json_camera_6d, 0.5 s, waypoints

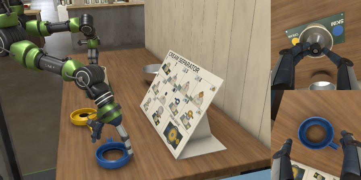R -77 179 834, 4 92 39, -80 -20 56, 126, tips 0 -76 145, 12 74 147, -12 74 146. L -227 -155 1426, 4 92 38, 13 -38 91, 31, tips 0 25 145, 12 -23 147, -12 -23 147. Base. Camera 545, -4 -92 -39
{"right": {"position": [-0.077, 0.179, 0.834], "rotation": [-0.593, 0.336, -0.732, -0.805, -0.205, 0.557], "gripper": 0.126, "thumb": [0.000, -0.076, 0.145], "index": [0.012, 0.074, 0.147], "middle": [-0.012, 0.074, 0.146]}, "left": {"position": [-0.227, -0.155, 1.426], "rotation": [-0.990, -0.011, 0.141, 0.134, -0.382, 0.914], "gripper": 0.031, "thumb": [0.000, 0.025, 0.145], "index": [0.012, -0.023, 0.147], "middle": [-0.012, -0.023, 0.147]}, "base": [0.000, 0.000, 0.000]}

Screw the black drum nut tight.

{"right": {"position": [-0.077, 0.179, 0.834], "rotation": [-0.593, 0.336, -0.732, -0.804, -0.205, 0.557], "gripper": 0.126, "thumb": [0.000, -0.075, 0.145], "index": [0.012, 0.074, 0.146], "middle": [-0.012, 0.074, 0.146]}, "left": {"position": [-0.226, -0.155, 1.426], "rotation": [-0.968, 0.129, -0.214, -0.248, -0.370, 0.896], "gripper": 0.011, "thumb": [0.000, 0.017, 0.143], "index": [0.012, -0.016, 0.145], "middle": [-0.012, -0.015, 0.145]}, "base": [0.000, 0.000, 0.000]}
